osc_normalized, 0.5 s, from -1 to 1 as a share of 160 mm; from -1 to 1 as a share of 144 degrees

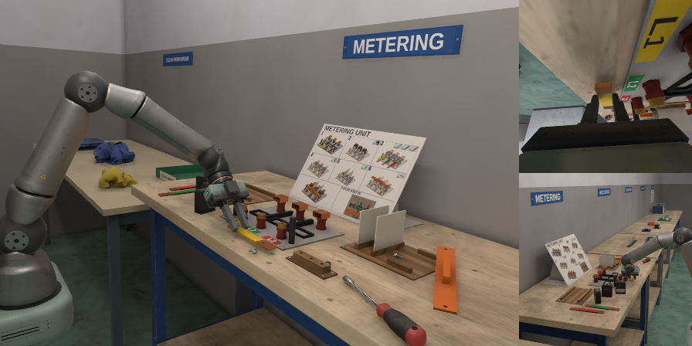R 514 -254 29, 0 -71 -70, 100 0 0, 24. Base. Camera -48 -1096 385, 58 79 -21, 81 -59 4

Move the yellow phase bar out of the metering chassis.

[-0.003, -0.003, -0.068, -0.005, -0.003, 0.000, 0.98, 0.000, 0.000, 0.000]
